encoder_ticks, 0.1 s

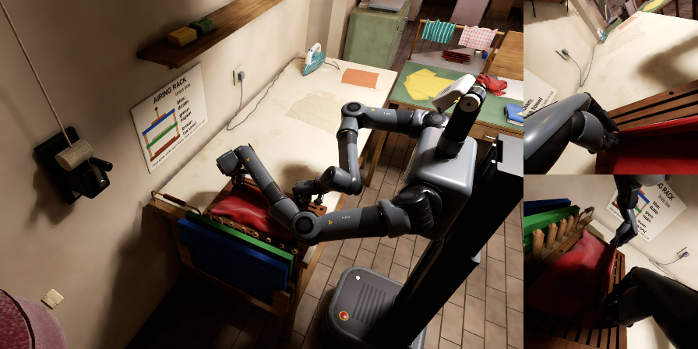R joints 84 19 -84 114 49 -103 123, 432 135 939, 0 0 -100, 98 -20 0, 0, tips 16 39 124, 24 52 125, 6 50 126, -13 47 121. L joints 59 40 -39 69 86 -73 -38, 696 143 937, -1 0 -100, -39 92 1, 0, tips 16 -38 124, 24 -50 125, 6 -49 125, -13 -48 121. Torso joints 631. Base. Camera 169 935 1885, 35 -64 -69, -88 -48 0
2998,2263,1087,3350,2606,881,3445,0,16,39,124,24,52,125,6,50,126,-13,47,121,2725,2501,1601,2836,3026,1221,1618,0,16,-38,124,24,-50,125,6,-49,125,-13,-48,121,631,0,0,2048

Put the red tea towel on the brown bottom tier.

3016,2271,1055,3353,2643,880,3522,0,21,71,109,23,31,115,6,39,120,-13,48,121,2727,2476,1590,2815,3024,1229,1587,0,21,-70,110,22,-32,116,6,-38,119,-12,-49,121,633,0,0,2048
